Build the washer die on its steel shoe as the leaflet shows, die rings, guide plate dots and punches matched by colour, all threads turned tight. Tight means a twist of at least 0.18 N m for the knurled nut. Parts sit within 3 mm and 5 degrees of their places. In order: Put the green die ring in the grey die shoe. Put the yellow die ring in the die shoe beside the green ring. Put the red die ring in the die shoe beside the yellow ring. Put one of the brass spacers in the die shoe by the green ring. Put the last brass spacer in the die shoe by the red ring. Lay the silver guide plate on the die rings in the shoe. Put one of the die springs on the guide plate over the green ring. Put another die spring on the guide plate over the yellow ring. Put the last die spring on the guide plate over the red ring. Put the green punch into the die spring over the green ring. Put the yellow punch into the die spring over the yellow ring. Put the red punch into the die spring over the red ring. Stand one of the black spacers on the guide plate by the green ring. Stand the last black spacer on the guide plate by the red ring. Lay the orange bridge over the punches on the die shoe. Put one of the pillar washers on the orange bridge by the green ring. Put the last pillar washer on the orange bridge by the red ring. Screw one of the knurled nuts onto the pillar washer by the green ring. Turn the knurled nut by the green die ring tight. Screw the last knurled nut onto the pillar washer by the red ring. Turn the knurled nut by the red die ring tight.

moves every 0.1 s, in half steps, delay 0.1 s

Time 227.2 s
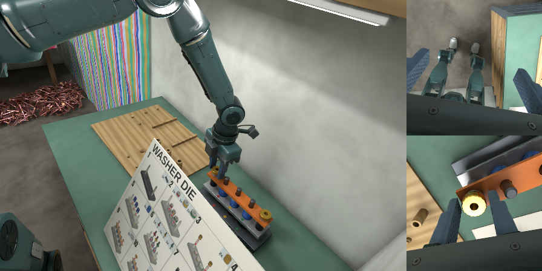C538 R526634374500600499549500413036e483518367 L330554423500600500594501533110e276512371

R500500500500454500500
R500498500500414500500
R500498500500396500500
R499500498500392500500
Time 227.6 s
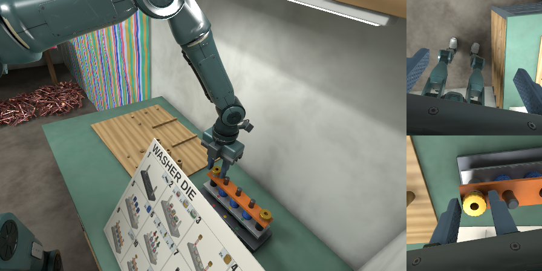C538 R526634374500600500581500441036e483518365 L330554423500600500594501533110e276512371

R499500498500392500500
R500500500501392497500
R500500500501392497500
R500500500500392500500e507506466
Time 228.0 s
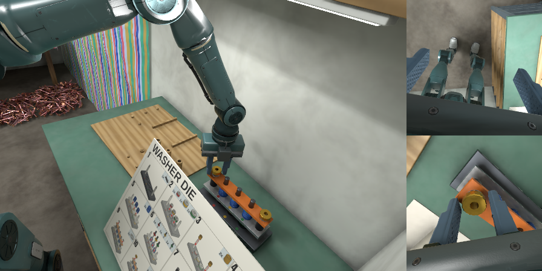C538 R526634374501600500598499519036e484518359 L330554423500600499594501533110e276512371

R499500498498394501500
R500500500499394498500
R500500500499392498500
R500500500500392500500e507510464
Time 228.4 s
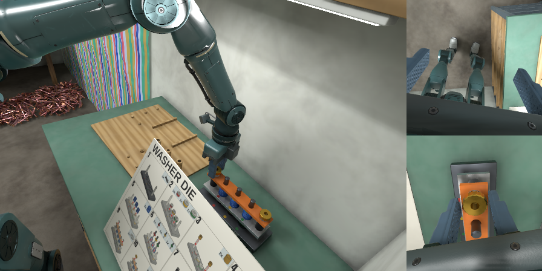C538 R526634374500600500554500584036e486519353 L330554423500600499594501533110e277512371

R502500499500392500500
R502500499500392500500
R499500498500392500500
R500500500500392500500
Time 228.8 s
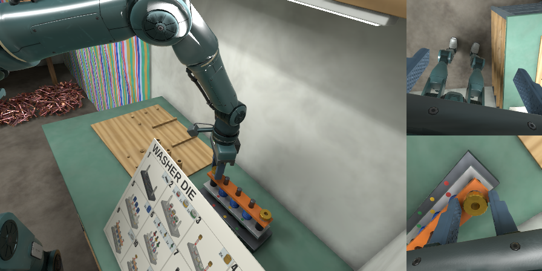C538 R526634374500600500475500597036e487521346 L330554423499600500594501533110e276512371

R500500500500394500500e504518467
R500500500501394497500
R499500498502392499500
R499500498500392500500
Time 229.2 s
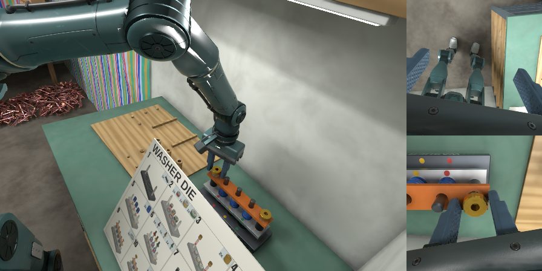C538 R526634374500600501413500549036e488525339 L330554423500600499594501533110e276512371

R500500500499392498500
R500500500499392498500
R500500500500392500500e502524476
R500500500500392500500
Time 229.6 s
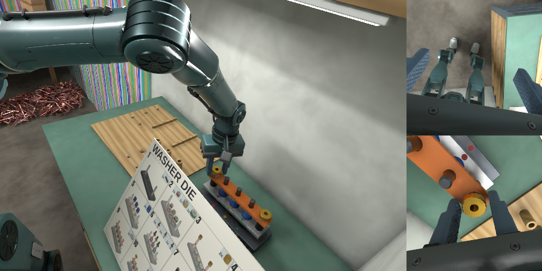C538 R526634374500600500402500480036e488528334 L330554423500600499594501533110e277512371

R500500500500392500500
R500500500500392500500
R500500500500392500500
R500500500499400498500e501520483
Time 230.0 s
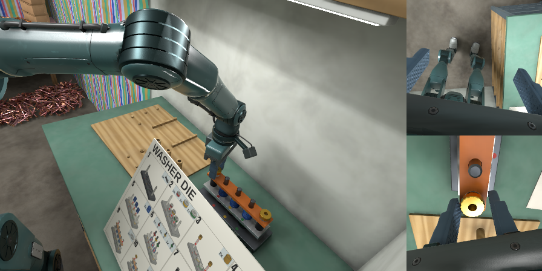C538 R526634374500600500447500415036e488532330 L330554423500600499594501533110e277512371

R500500500499436498500
hold
hold
R500500500500500500483
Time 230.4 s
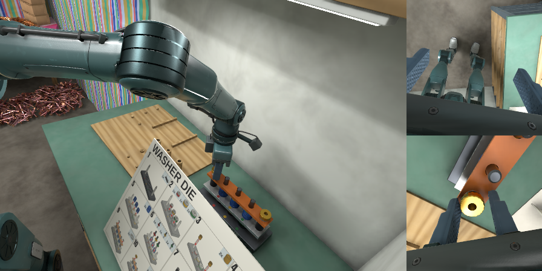C538 R526634374500600500493500400036e488534327 L330554423499600500594501533110e276512371

hold
hold
hold
R501500496498508501500
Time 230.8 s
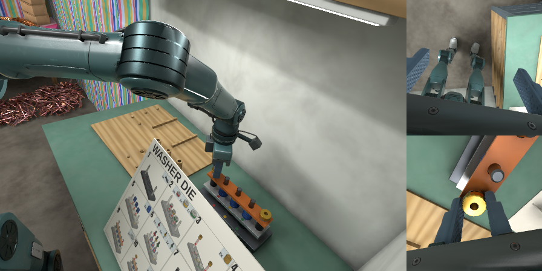C538 R526634375501600500493500400029e488534327 L330555423499600499594501533110e276512371

R501500496499548503500
R501500496499590503500
R501500496498608501500
R501500496498612501500
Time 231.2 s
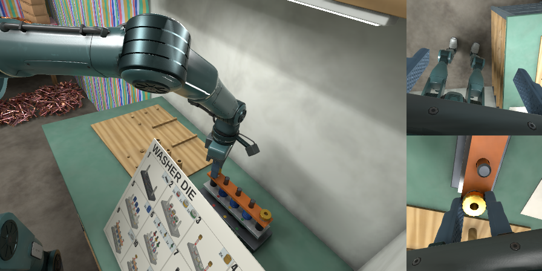C538 R526634375500600500452500412029e488533329 L330555423500600499594501533110e276512371

R501500496498614501500e499484517
R501500496498614501500
R501500496499612503500
R499500496499612503500
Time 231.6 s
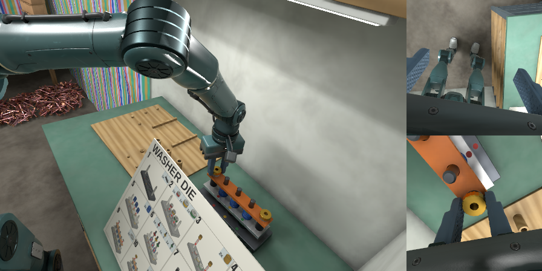C538 R526634375500600501403500477029e488529333 L330555423500600499594501533110e277512371

R499500496499614503500
R499500496499614503500e499486522
R499500496499612503500
R499500496501612502500
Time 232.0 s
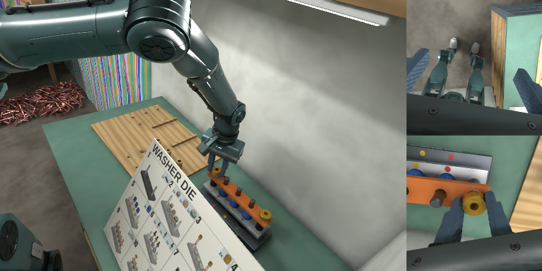C538 R526634375500600500417500556029e488525338 L330554423499600500594501533110e277512371

R499500498501614502500
R499500498501614502500
R499500498501614502500e496488527
R499500498501614502500
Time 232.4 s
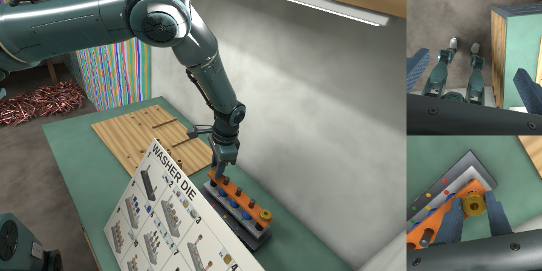C538 R526634374500600500486500599029e487522345 L330555423499600500594501533110e277512371

R499500498501612502500
R499500498501612502500
R499500498500614500500
R499500498500614500500e494494527
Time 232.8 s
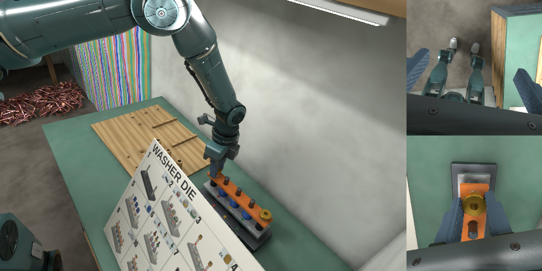C538 R526635374500600501555499583029e486520352 L330555423499600500594501533110e277512371

R499500498501612502500
R499500498501612502500
R499500498499610503500
R499500498499610503500
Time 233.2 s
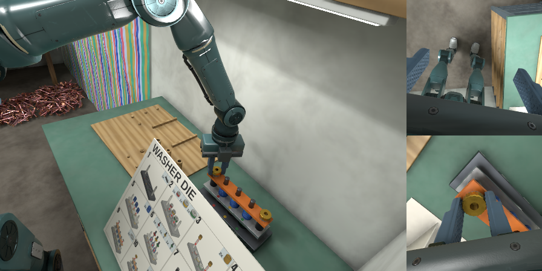C538 R526635374501600501600499504029e485518358 L330554423500600500594501533110e277512371

R499500498499610503500
R499500498501610502500e494502527
R498500501501612502500
R498500501501604502500e489504537
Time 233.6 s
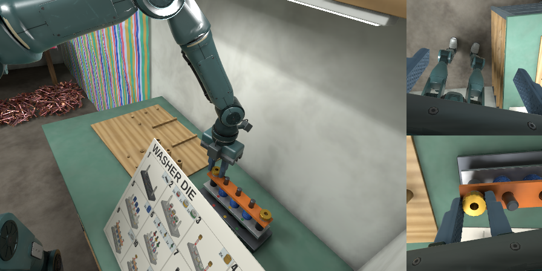C538 R526635374501600500570499429028e483518365 L330554423499600500594501533110e277512371

R498500501501564502500
R498500501501522502500
hold
hold
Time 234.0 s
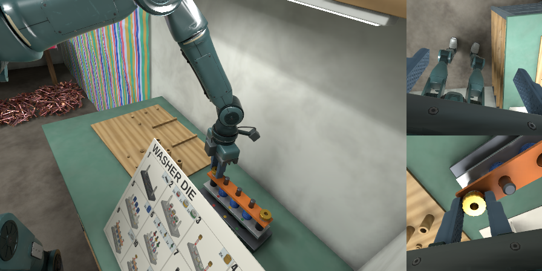C538 R526635374501600499537499407028e482519370 L330554423499600500594501533110e277512371

R498500501501500502510
R498500501501500502508
R500500500
hold
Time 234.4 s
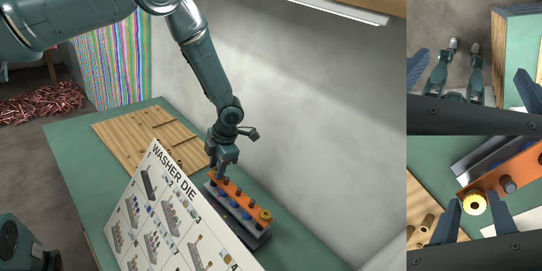C538 R525635374500600500537500407037e482519370 L330554423500600500594501533110e277512371

R502500499500492500500
R500500500499454498500
R500500500499414498500
R500500500500394500500
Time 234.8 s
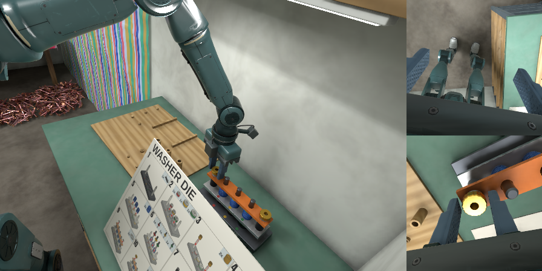C538 R526635374500600499558499418036e482519369 L330554423500600499594501533110e277512371

R502500499500390500500
R502498499500392500500
R500498500500392500500
R500500500500390500500
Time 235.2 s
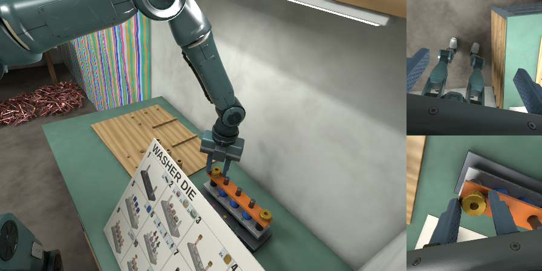C538 R526635374500600500597500476036e483518364 L330554423500600499594501533110e277512371

R499502498499390498500e509502465
R499500498501392497500
R500500500500392500500
R500500500500392500500
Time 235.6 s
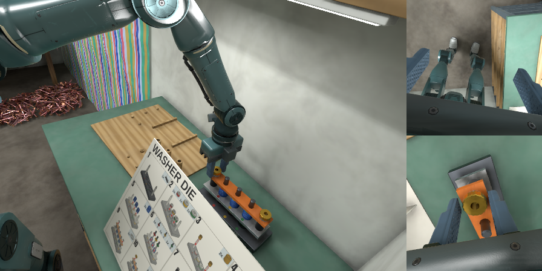C538 R526635374501600500577499563036e485518357 L330554423500600500594501533110e276512371

R500500500500392500500
R500500500500392500500
R500500500499392498500
R500500500499392498500e505510465
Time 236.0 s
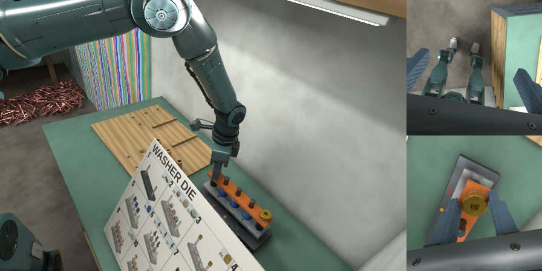C538 R526635374500600500507500600036e486520351 L330554423500600499594501533110e276512371

R500500500500390500500
R502500499500390500500
R501500497500392500500
R499500498500392500500
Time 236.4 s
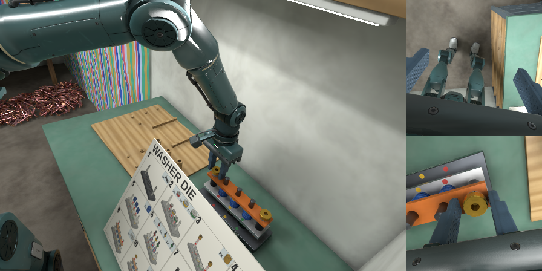C538 R526635374500600500431500572036e487523344 L330554423500600500594501533110e276512371

R500500500500392500500
R500500500500392500500
R500500500500392500500e500516468
R500500500500390500500
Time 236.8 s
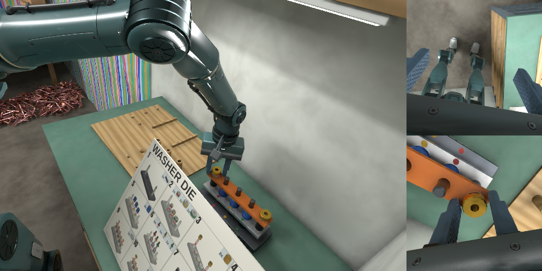C538 R526635374500600500400500499036e488526338 L330554423500600499594501533110e276512371

R500500500500390500500
R500500500500392500500
R500500500500392500500
R500500500500390500500e498518475
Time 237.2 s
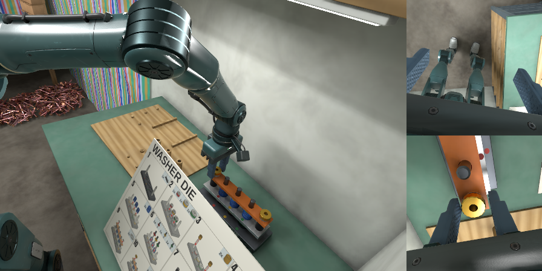C538 R526635374500600500425499434036e488529333 L330554423500600499594501533110e276512371

R500500500500398500500
R500500500500436500500
R500500500
hold
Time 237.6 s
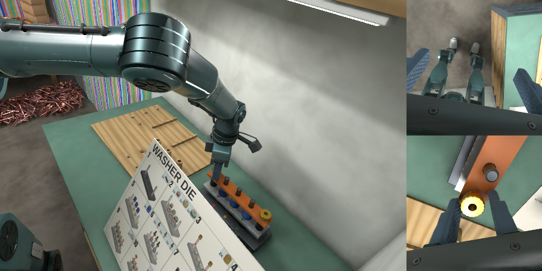C538 R526635374500600500484500401036e488533329 L330554423500600500594501533110e277512371

R500500500500500500483
hold
hold
hold
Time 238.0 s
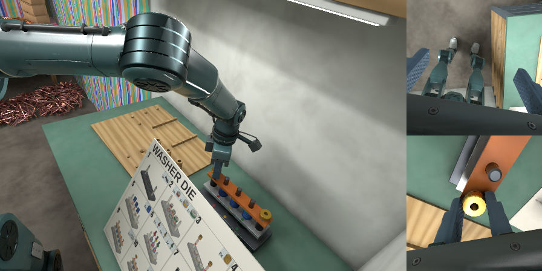C538 R526635375500600500486500401029e488533329 L330555423499600499594501533110e277512371

R499500496500510500500
R499500496500548500500
R499500496500588500500
R499500496500608500500e500486513
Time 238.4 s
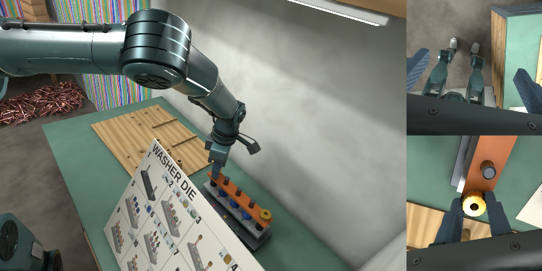C538 R526635375500600500463500407028e488532330 L330554423499600499594501533110e277512371

R499500496500612500500
R499500496501612502500
R499500496501612502500
R499500496498612501500
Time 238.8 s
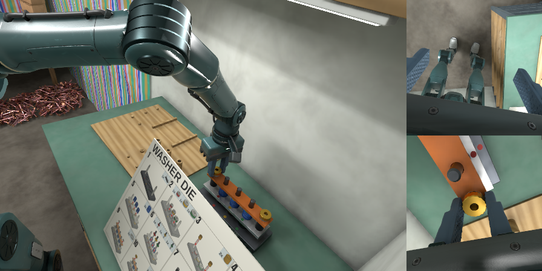C538 R526635375500600500411500454029e488529334 L330554423499600500594501533110e277512371

R499500496499612503500
R499500498499614503500e498486524
R499500498499614503500
R499500498501612502500
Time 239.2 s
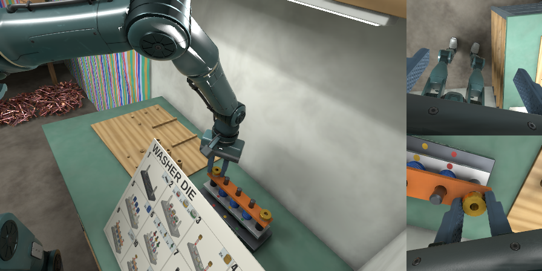C538 R526635374500600500406500535028e488525340 L330555423499600499594501533110e276512371

R499500498500612500500
R499500498501612502500
R499500498501610502500e498492524
R501500497501610502500
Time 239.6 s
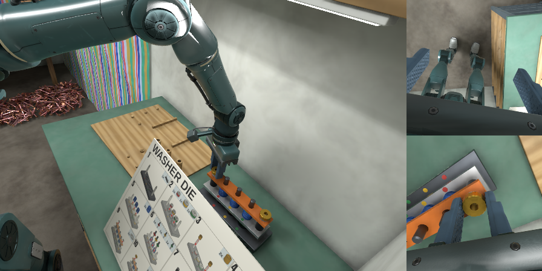C538 R526635374500600500463500593028e487521346 L330554423500600499594501533110e277512371

R501500497501612502500
R501500497500612500500
R499500498500612500500
R499500498500610500500
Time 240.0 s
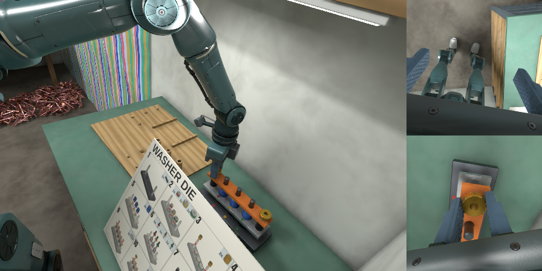C538 R526635374500600501553499585028e486520353 L330555423499600500594501533110e277512371

R499500498498610501500e494496527
R499500498499612503500
R499500498501612502500
R499500498501610502500
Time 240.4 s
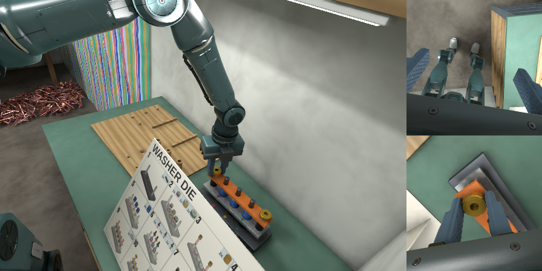C538 R526635374501600500598499518028e485519359 L330554423499600500594501533110e277512371

R499500498499610503500
R499500498499610503500
R497500499501610502500
R497500499501610502500
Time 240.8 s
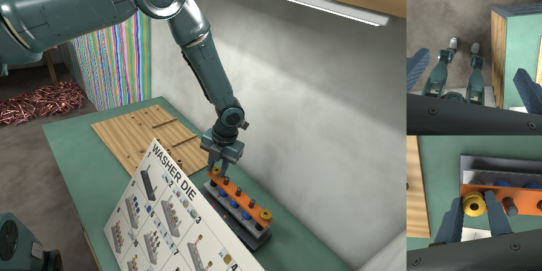C538 R526635374501600500580499440028e483518366 L330555423499600500594501533110e277512371

R497500499501602502500
R498500501501564502500
R498500501501524502500
hold
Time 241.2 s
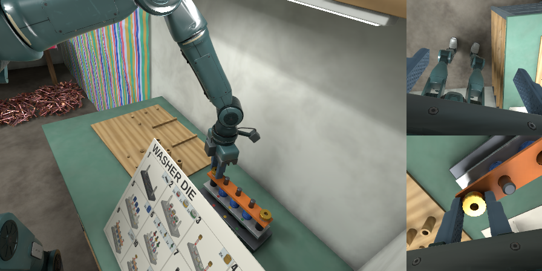C538 R526635374501600499532499405028e481519371 L330555423499600500594501533110e277512371

hold
R498500501501500502510
R498500501501500502508
hold
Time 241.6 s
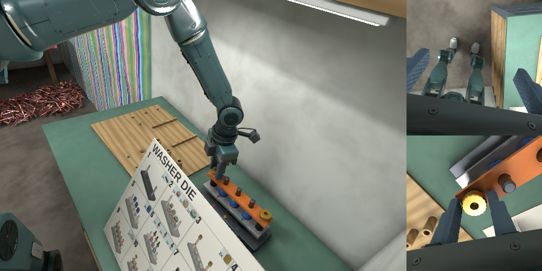C538 R526635374500600499531499405038e481519372 L330554423500600500594501533110e277512371

hold
R500500500500492500500
R500500500500454500500
R502500499499414498500
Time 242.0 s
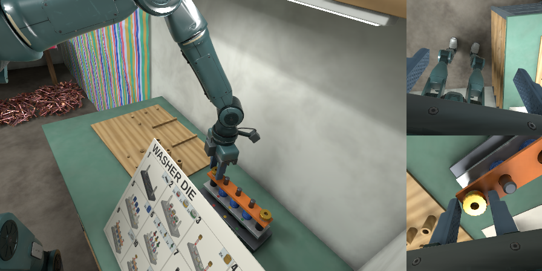C538 R526635374500600500538500407036e481519371 L330554423500600500594501533110e277512371

R502498499501396497500
R499498498500392500500
R500500500500390500500
R500500500500392500500
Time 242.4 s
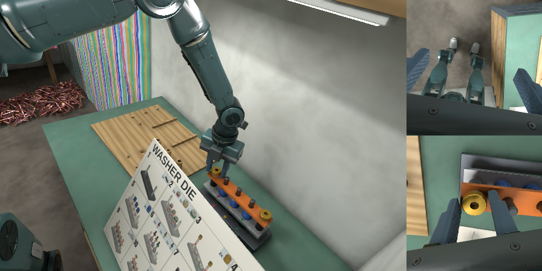C538 R526635374500600500592500460036e483518367 L330554423500600500594501533110e277512371

R502500499499392498500
R500500500499392498500
R500500500500392500500
R499500498500392500500e509504463
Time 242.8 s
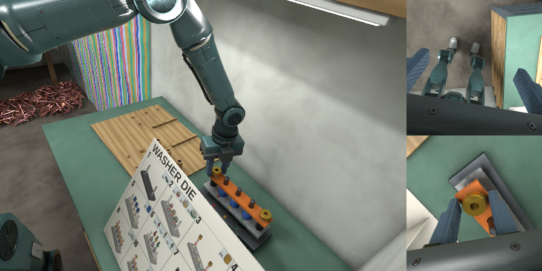C538 R526635374500600500592500540036e484518361 L330554423500600499594501533110e277512371

R500500500500392500500
R500500500500392500500
R502498499499394498500
R500500500501394497500
